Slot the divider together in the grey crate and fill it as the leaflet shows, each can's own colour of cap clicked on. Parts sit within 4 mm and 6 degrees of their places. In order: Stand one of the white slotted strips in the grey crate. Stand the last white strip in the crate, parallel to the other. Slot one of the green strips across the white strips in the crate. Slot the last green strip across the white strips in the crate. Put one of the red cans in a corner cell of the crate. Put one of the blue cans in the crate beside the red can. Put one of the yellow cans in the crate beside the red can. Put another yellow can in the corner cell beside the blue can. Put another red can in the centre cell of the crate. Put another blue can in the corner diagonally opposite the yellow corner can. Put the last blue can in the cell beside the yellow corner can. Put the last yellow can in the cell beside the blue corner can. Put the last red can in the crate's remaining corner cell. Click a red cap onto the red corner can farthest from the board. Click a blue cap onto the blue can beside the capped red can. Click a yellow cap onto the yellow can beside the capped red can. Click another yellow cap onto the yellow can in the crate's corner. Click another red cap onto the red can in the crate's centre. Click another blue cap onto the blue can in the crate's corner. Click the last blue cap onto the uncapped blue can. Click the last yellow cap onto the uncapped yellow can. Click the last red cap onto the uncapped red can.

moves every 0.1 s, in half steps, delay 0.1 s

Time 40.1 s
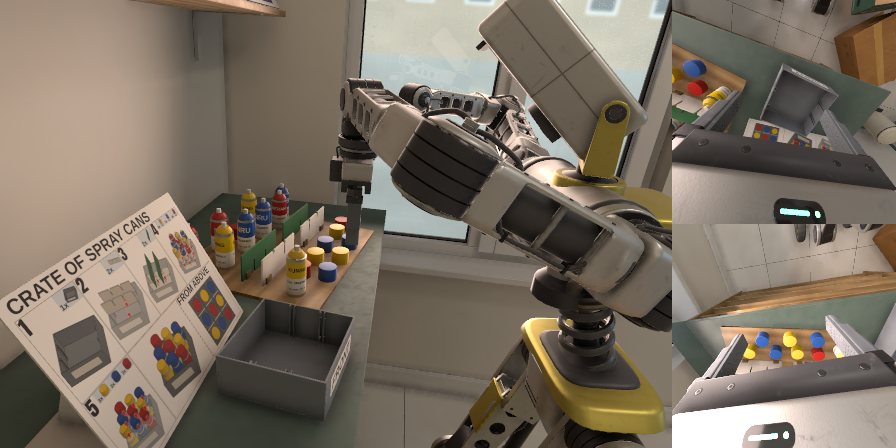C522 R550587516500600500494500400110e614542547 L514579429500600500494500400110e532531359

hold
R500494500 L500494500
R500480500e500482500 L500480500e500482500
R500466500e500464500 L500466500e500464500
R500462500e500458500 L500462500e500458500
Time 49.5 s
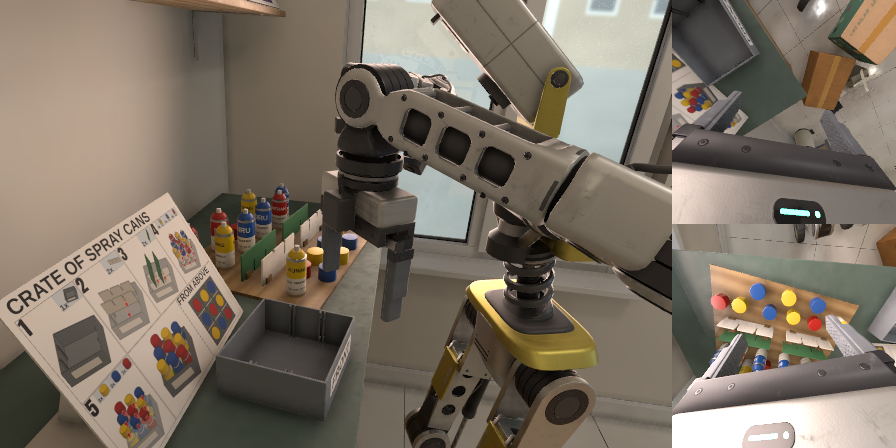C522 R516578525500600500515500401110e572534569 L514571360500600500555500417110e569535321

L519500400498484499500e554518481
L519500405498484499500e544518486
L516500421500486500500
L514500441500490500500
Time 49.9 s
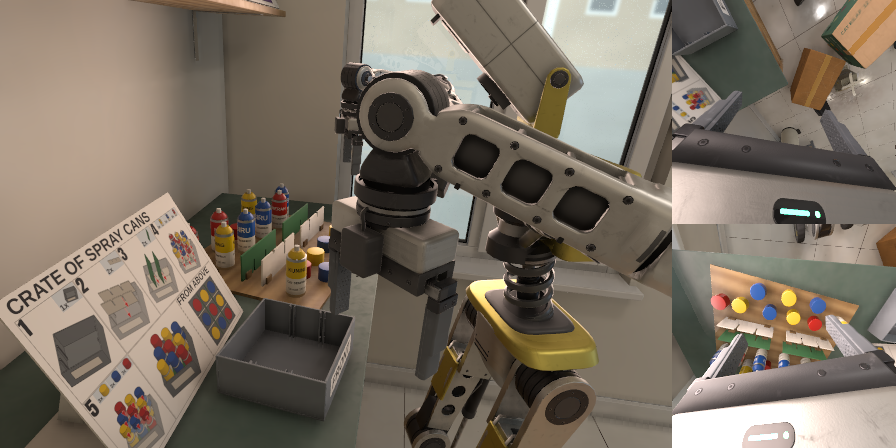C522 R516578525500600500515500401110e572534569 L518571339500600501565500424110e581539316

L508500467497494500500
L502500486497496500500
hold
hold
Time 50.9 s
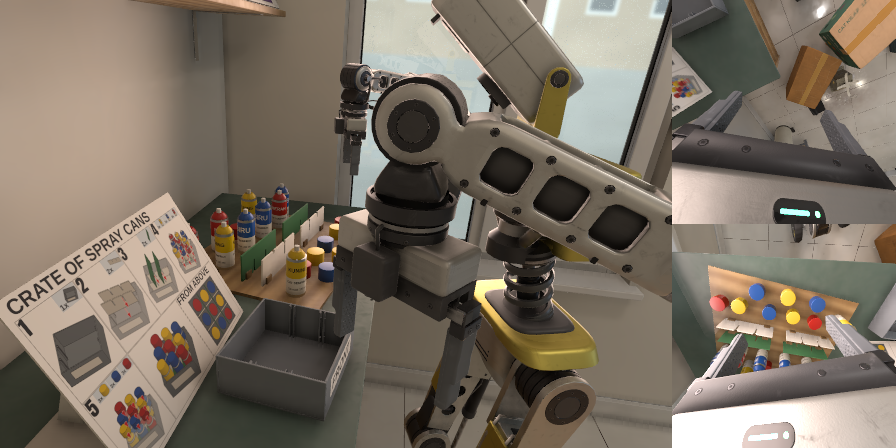C522 R515578525500600498512498401110e572534569 L520571332500600500568500427110e585541315

R484516497487530499500e499526507
R481520494484534500500e495534506
R475524492483540498500e492538506
R471528488481544494500e483540504
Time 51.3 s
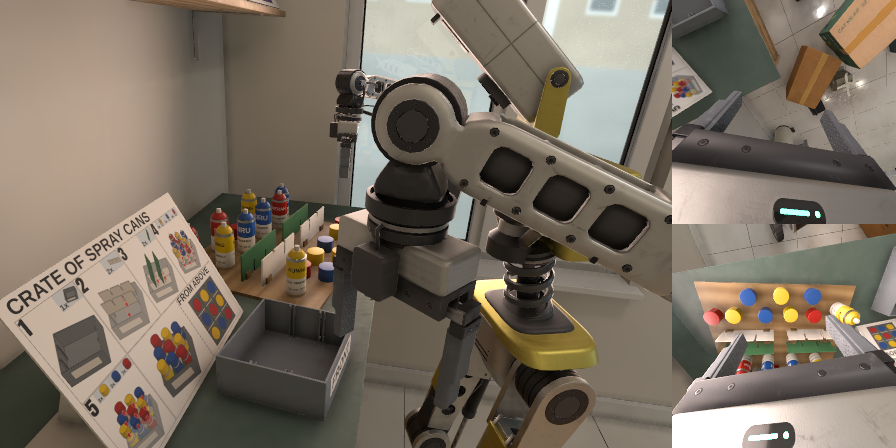C522 R512582524499599489490489401110e571540570 L520571332500600500568500427110e585541315

R469532484481546491500e479540503
R467534477481548489500e476538500
R464536471482550487500e470538498
R461538466482550484500e464540492
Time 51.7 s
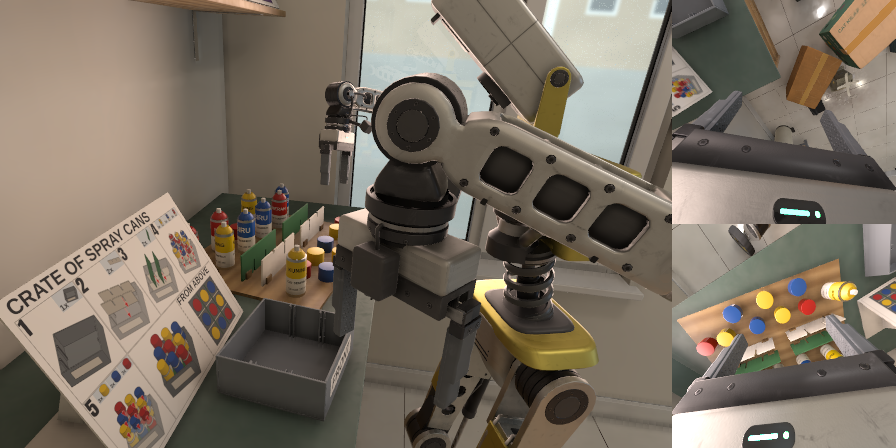C522 R505589520499597474455477414110e567549571 L520571332500600500568500427110e585541315

R459536462485550481500e458534490 Le502498501
R457534457487550481500e454528489
R457532455490548481500e452520485
R459534453494546479500e449514482
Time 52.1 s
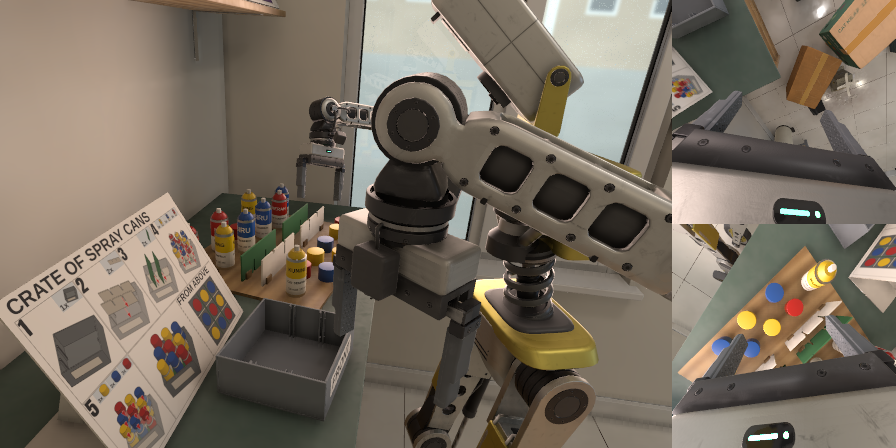C522 R496597512500593463423476440110e557557569 L520571333500600500568500427110e585541315

R459532453499546480500e449508479
R460528457503544481500e450502478
R462526461506542481500e452492476
R462522467508542485500e453486475
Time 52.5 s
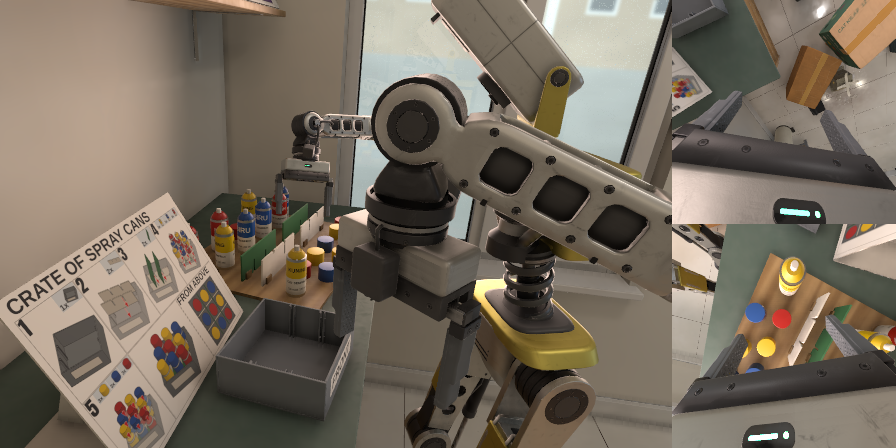C522 R486605501501592462404491475110e543558562 L520571332500600500568500427110e585541315

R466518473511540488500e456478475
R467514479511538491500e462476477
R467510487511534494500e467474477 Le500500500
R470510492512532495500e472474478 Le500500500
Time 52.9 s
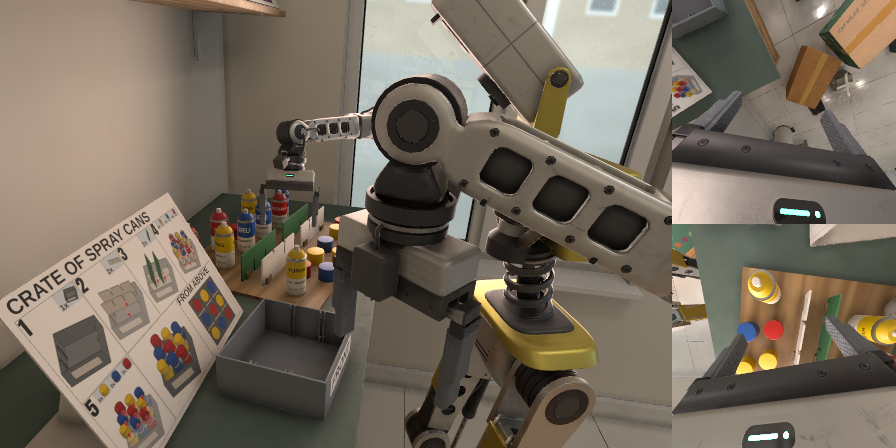C522 R478608496500595469400501504110e534553557 L520571332500600500568500427110e585542315

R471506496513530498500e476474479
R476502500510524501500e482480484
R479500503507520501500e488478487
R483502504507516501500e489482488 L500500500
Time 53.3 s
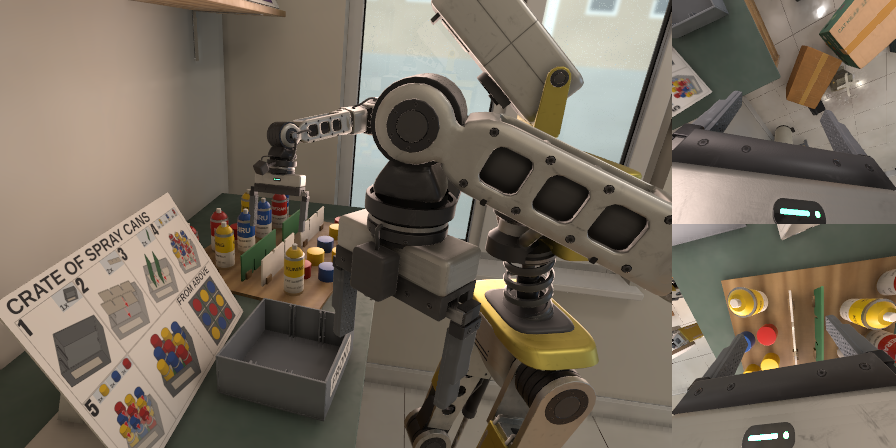C522 R472609495496597477403502523110e530549554 L520571332500600500568500427110e585541315

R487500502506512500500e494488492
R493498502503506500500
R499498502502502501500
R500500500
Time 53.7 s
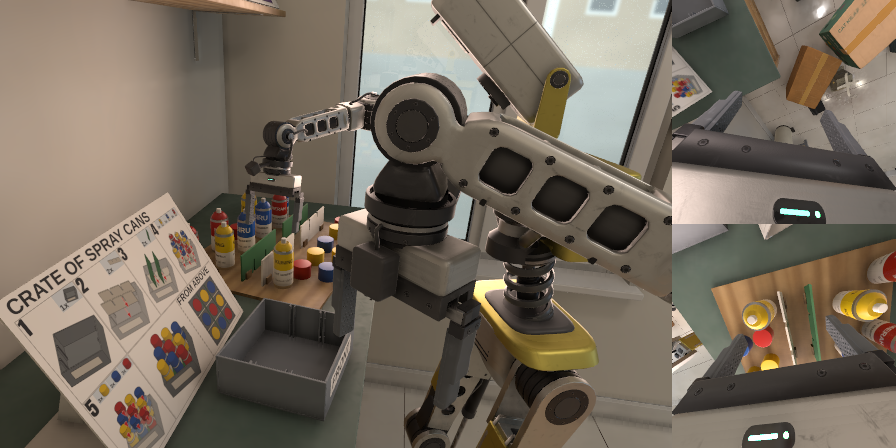C522 R470609496494598481405500532110e528546552 L520571332500600500569500427110e585542315

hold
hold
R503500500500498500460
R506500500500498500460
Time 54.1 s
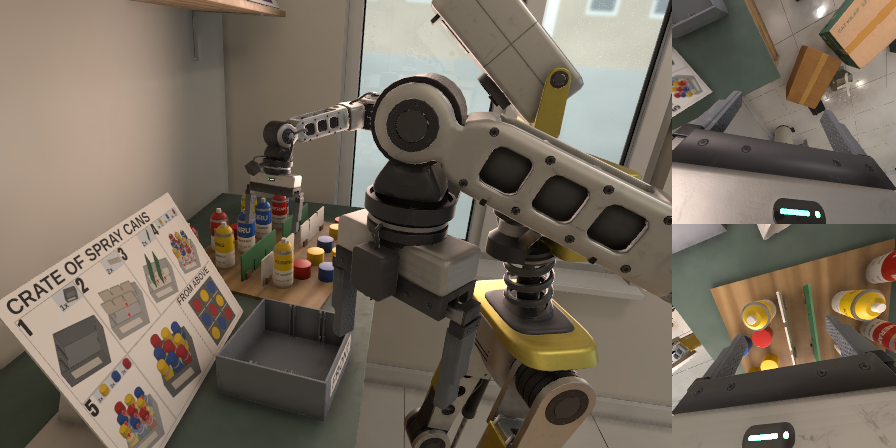C522 R470609496494598481405500532110e528546552 L520571332500600500568500427110e585542315

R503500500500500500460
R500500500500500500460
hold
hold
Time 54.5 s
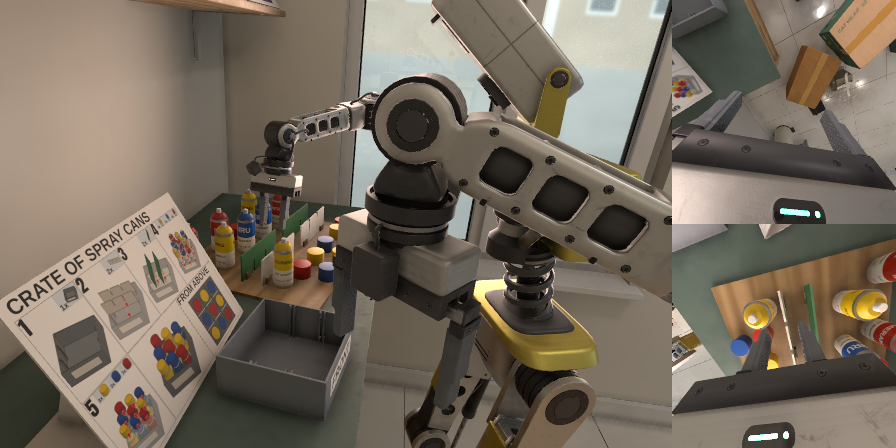C522 R470609496494598481405500531037e529546552 L520571332500600500568500427110e585542315

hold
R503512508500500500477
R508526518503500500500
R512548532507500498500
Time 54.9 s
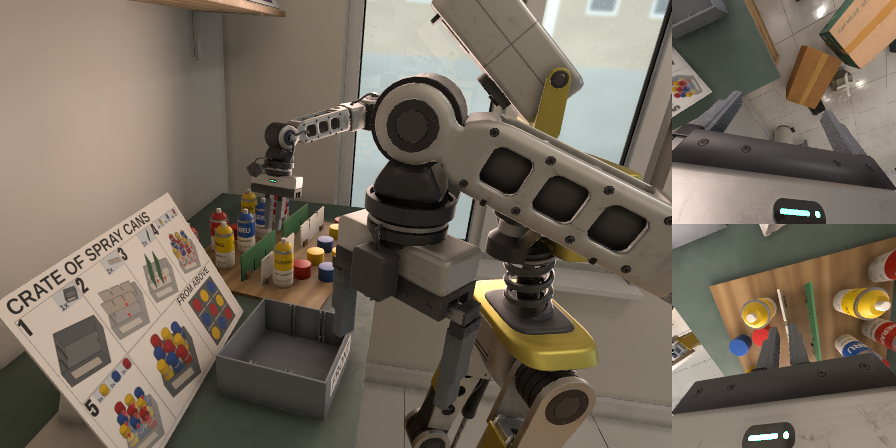C522 R471611497494598482405500531014e529547552 L520571332500600500568500427110e585542315

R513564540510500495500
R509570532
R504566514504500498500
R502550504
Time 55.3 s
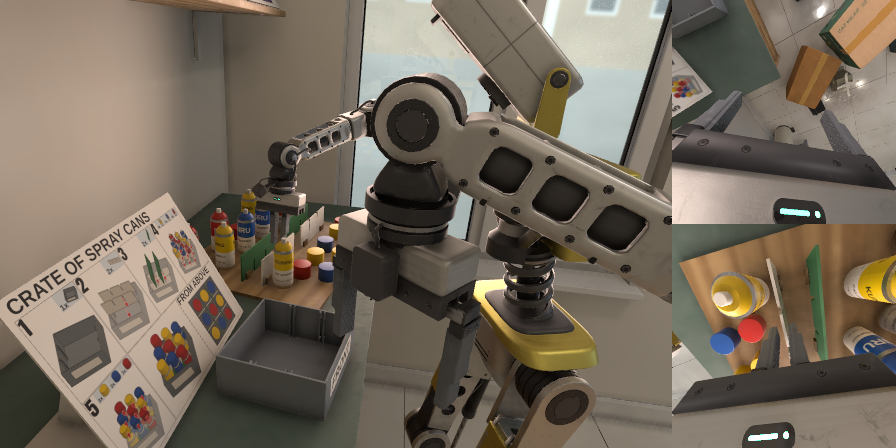C522 R473627504497599487405501531014e530552553 L520571332500600500568500427110e585542315

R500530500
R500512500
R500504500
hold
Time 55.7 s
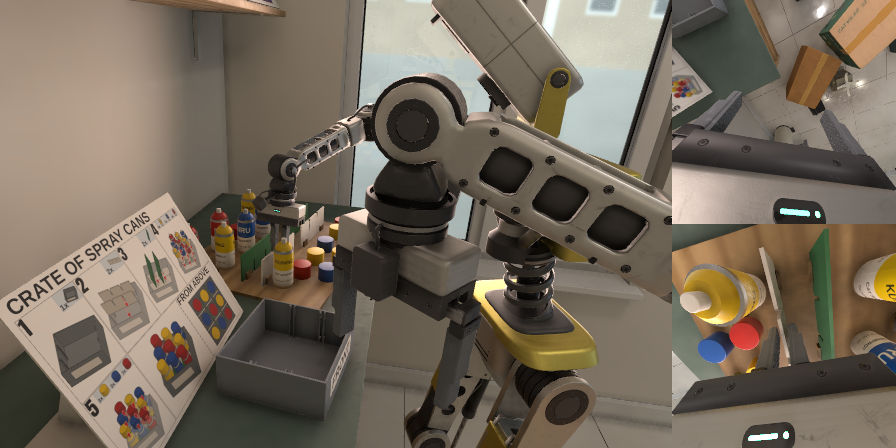C522 R473631504496599487405501531014e529553553 L520571332500600500568500427110e585542315

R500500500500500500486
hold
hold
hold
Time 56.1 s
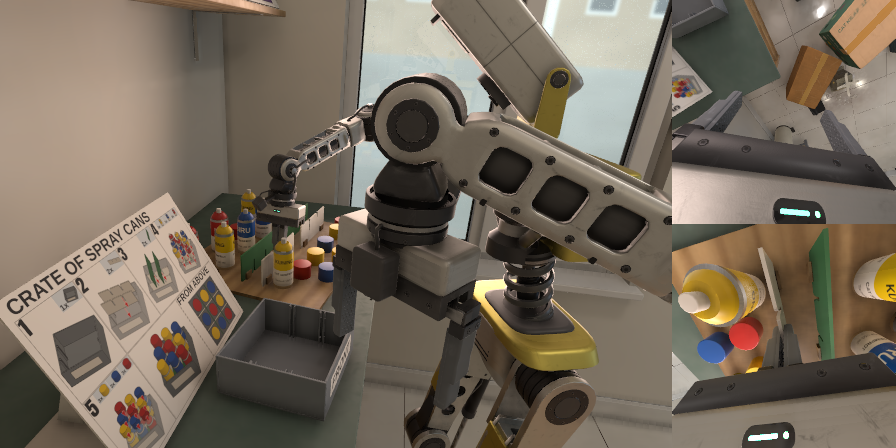C522 R473631504496599487405500532003e529553553 L520571332500600500568500427110e585542315

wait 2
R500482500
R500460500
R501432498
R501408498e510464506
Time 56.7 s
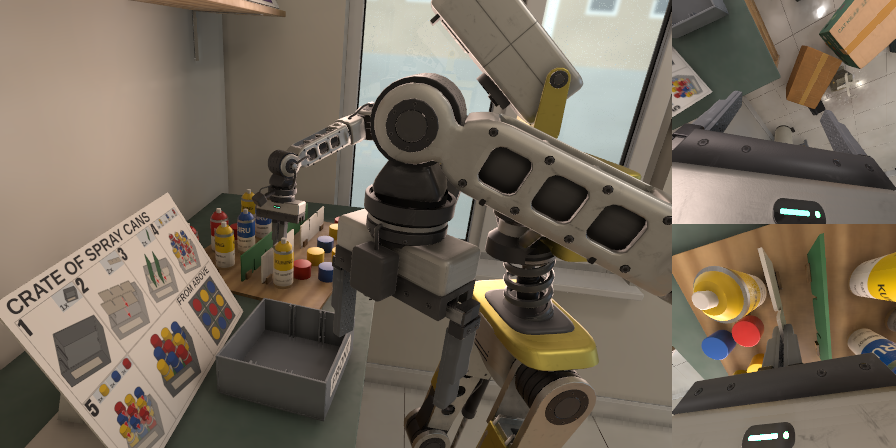C522 R473627504496599488405500532003e530552553 L519571332500600500568500427110e585542315

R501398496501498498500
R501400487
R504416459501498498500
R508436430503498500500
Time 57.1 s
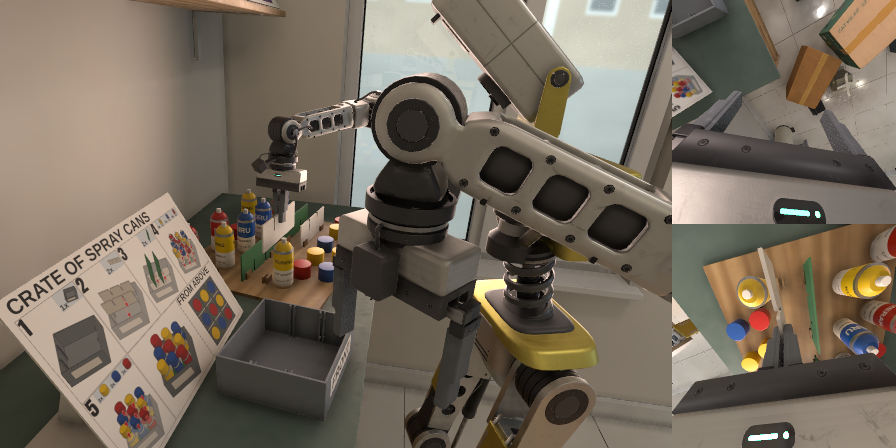C522 R473606502496599488405500531003e531545554 L520571332500600500568500427110e585542315

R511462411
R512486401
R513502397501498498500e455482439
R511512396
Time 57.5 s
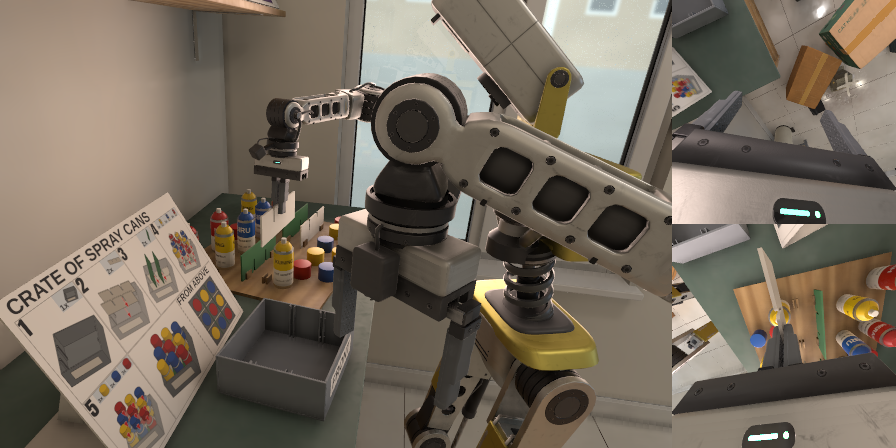C522 R475596484497599489405500530003e524540545 L520571332500600500568500427110e585542315

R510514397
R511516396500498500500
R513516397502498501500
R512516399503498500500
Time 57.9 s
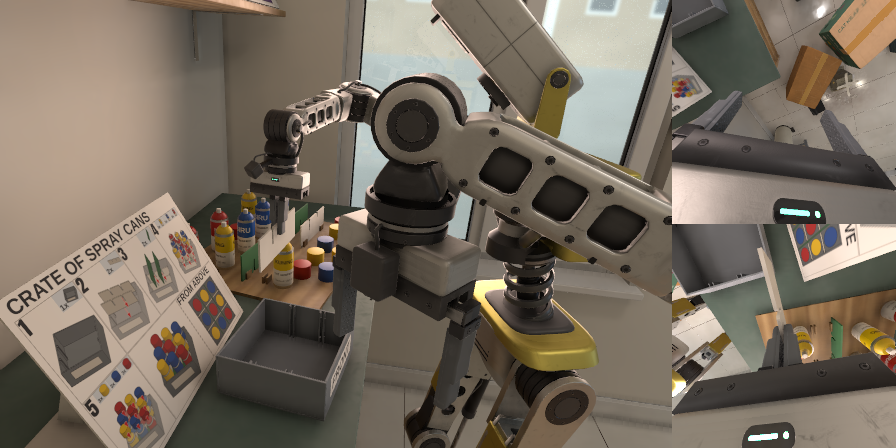C522 R478599458498600491404500528003e512538525 L520571332500600500568500427110e585542315

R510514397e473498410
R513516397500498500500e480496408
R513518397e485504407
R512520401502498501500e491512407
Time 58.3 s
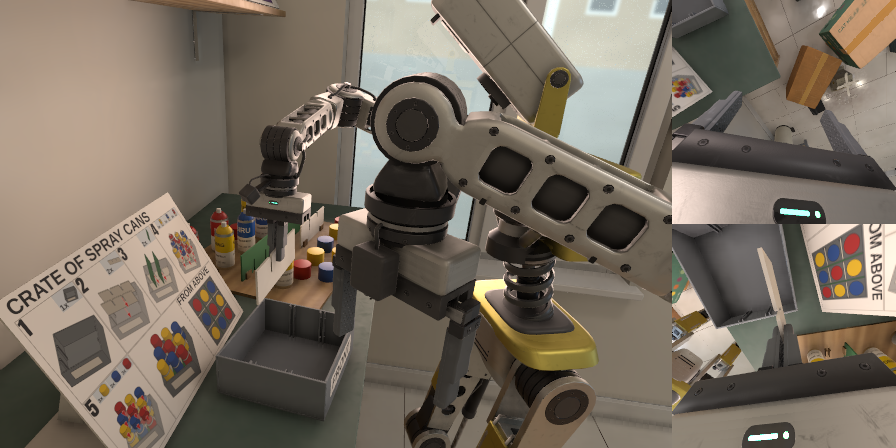C522 R480602438498600492404500527003e507538509 L520571332500600500568500427110e585542315

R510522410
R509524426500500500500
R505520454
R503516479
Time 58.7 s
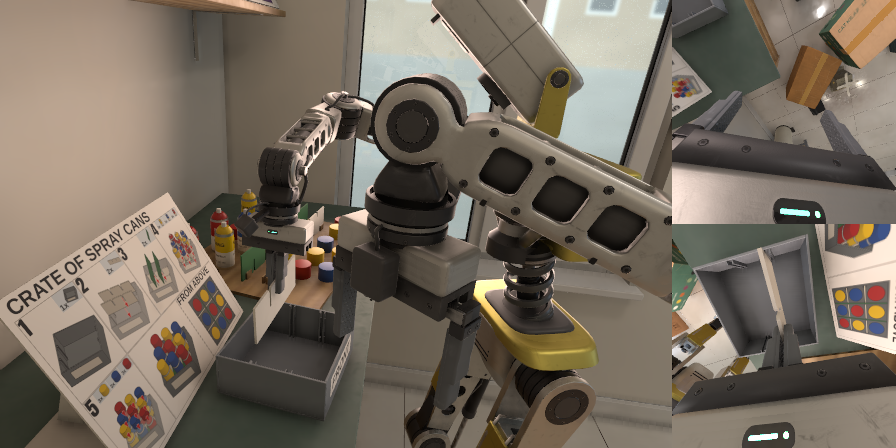C522 R483608417498600493404500527003e506542488 L520571332500600500568500427110e585542315

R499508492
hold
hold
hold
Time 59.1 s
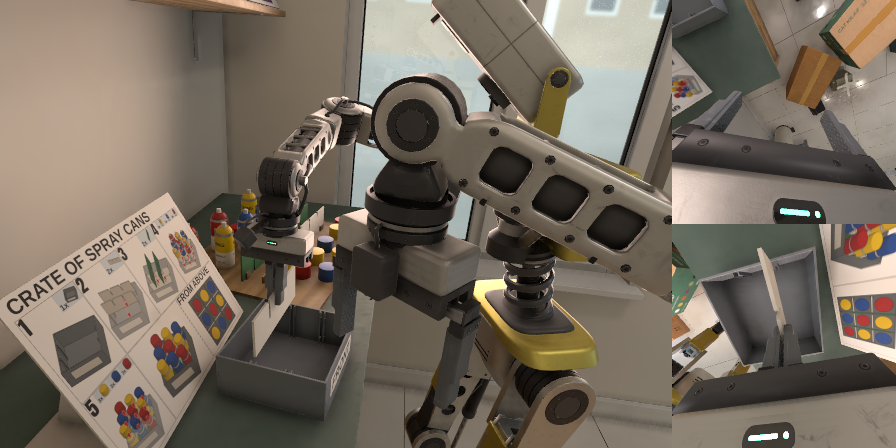C522 R483610416498600493404500527003e506543487 L520571332500600500568500427110e585542315

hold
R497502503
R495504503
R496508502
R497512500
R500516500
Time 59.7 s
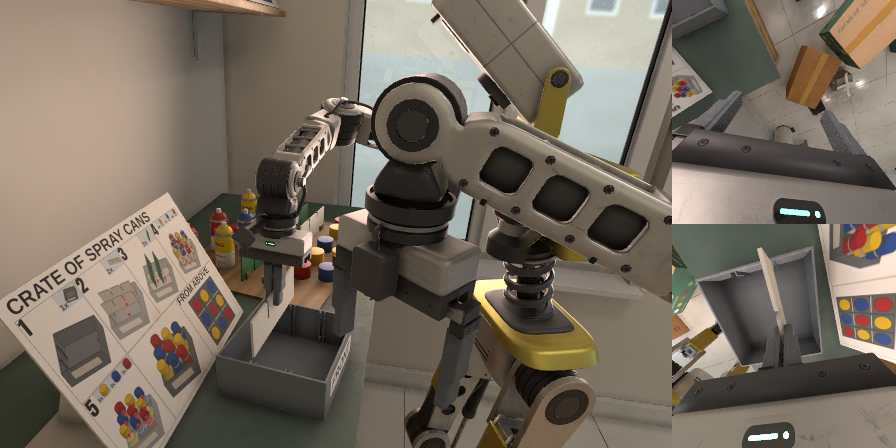C522 R482611416498600493404500527003e506544487 L520571332500600500568500427110e585542315

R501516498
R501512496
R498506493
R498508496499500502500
